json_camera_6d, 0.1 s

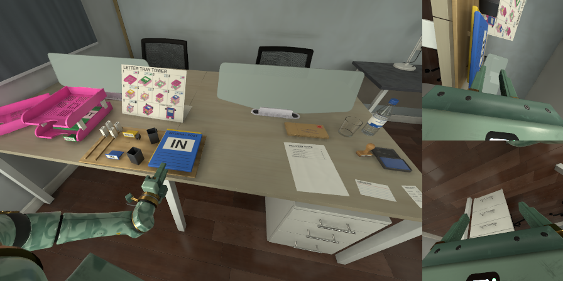R 345 550 408, 14 39 91, -94 -22 24, 110. L -191 115 689, 17 -68 71, 1 -72 -69, 30. Base. Head 20 44. Camera 1404, 0 -72 -69
{"right": {"position": [0.345, 0.550, 0.408], "rotation": [-0.296, 0.895, -0.333, -0.945, -0.223, 0.240], "gripper": 0.110}, "left": {"position": [-0.191, 0.115, 0.689], "rotation": [-0.985, -0.125, 0.121, 0.007, -0.723, -0.691], "gripper": 0.030}, "base": [0.000, 0.000, 0.000], "head": [0.349, 0.767]}

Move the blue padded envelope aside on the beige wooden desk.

{"right": {"position": [0.345, 0.550, 0.408], "rotation": [-0.296, 0.895, -0.333, -0.945, -0.223, 0.239], "gripper": 0.110}, "left": {"position": [-0.190, 0.118, 0.696], "rotation": [-0.985, -0.124, 0.121, 0.007, -0.724, -0.690], "gripper": 0.030}, "base": [0.000, 0.000, 0.000], "head": [0.347, 0.769]}
